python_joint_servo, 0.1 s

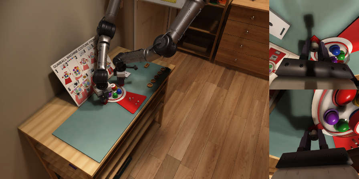R joints 27 10 -46 56 27 -72 147, 495 -133 52, 0 0 -100, -90 44 0, 24. L joints 42 -10 -111 60 49 -62 -147, 300 -131 49, 0 1 -100, 83 56 0, 26. Torso joints 697. Base. Camera 1185 494 999, -62 -37 -69, -51 86 0
right.servo_j([0.476, 0.169, -0.797, 0.976, 0.472, -1.252, 2.572])
right.gripper.move(0.024)
left.servo_j([0.726, -0.167, -1.938, 1.043, 0.857, -1.081, -2.564])
left.gripper.move(0.026)
torso.move(0.697)
base.move(0.000, 0.000, 0.000)

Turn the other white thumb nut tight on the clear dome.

right.servo_j([0.490, 0.180, -0.835, 0.974, 0.500, -1.242, 2.407])
right.gripper.move(0.039)
left.servo_j([0.706, -0.158, -1.898, 1.048, 0.826, -1.103, -2.407])
left.gripper.move(0.040)
